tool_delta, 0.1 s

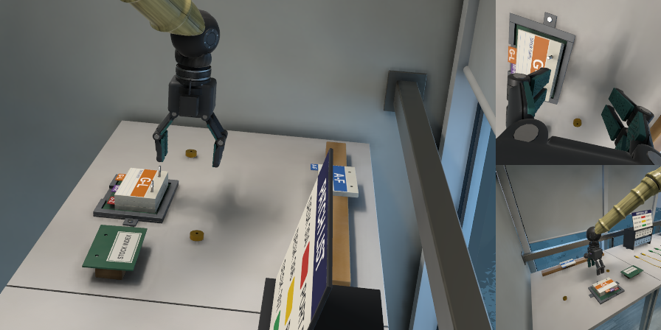R -71 596 1421, 0 100 -1, 100 0 -9, 91. Base. Camera 698, 2 39 92, 100 -6 0

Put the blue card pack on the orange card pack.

R518549500499500500500 B500500500
